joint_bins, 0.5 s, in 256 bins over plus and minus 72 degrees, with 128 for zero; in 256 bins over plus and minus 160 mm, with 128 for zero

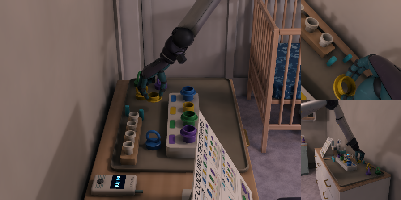R joints 24 71 22 78 60 -2 -94, 683 -56 74, 0 -1 -100, 99 17 0, 35, tips 14 20 124, 24 70 125, 6 70 125, -10 40 59, -21 40 54. Torso joints 892. Base. Camera 665 1368 839, 2 -87 -48, -100 0 -4

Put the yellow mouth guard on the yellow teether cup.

149 122 160 166 107 95 138 54 128 131 127 128 126 128 128 126 127 127 129 127 128 129 126 128 128 128 128
